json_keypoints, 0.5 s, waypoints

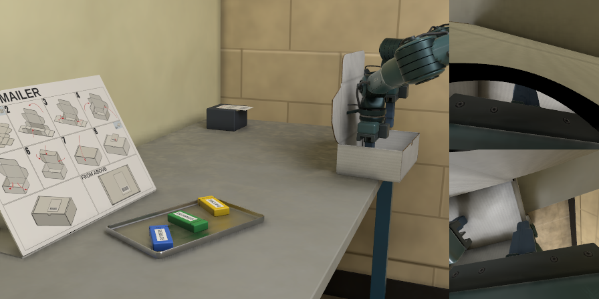R 388 -179 102, -1 -8 -100, -19 -98 8, 0. L 432 -32 15, 0 -1 -100, -18 -98 1, 0. Base. Camera 374 1491 416, 28 -93 -24, -96 -29 0
{"right": {"points": [389.6, -169.2, 221.8, 390.0, -169.3, 101.3, 386.2, -188.9, 103.0]}, "left": {"points": [432.0, -30.3, 134.9, 430.7, -41.4, 15.0, 434.3, -21.7, 14.8]}, "base": [0.0, 0.0, 0.000]}

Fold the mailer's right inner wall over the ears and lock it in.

{"right": {"points": [390.6, -169.4, 199.2, 391.0, -169.6, 78.8, 387.2, -189.1, 80.5]}, "left": {"points": [431.8, -28.6, 128.1, 430.5, -39.1, 8.1, 434.1, -19.0, 8.1]}}
